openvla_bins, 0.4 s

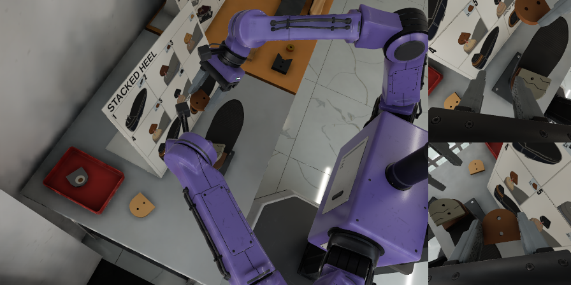R -31 -115 845, -52 65 55, -65 -72 25, 55. L -64 10 793, -11 -9 99, 99 4 11, 42. Base. Camera 940, 13 -42 -90

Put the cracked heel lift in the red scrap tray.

128 128 128 128 128 128 123 139 126 129 114 108 79 230 128 128 128
